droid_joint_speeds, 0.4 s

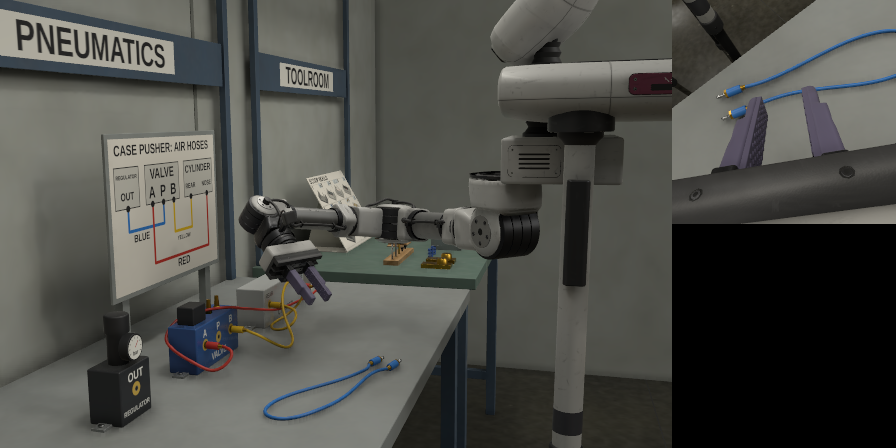R joints 47 85 -83 107 -41 96 -85, 571 134 143, -69 39 -61, 49 87 1, 31. Torso joints 629. Base. Camera 131 1395 468, 30 -94 -14, -95 -30 -1

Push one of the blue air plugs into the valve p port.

[-0.26, 0.09, -0.14, -0.06, 0.00, 0.29, -0.45, 0.72, 0.015, 0.000, 0.000, 0.000]
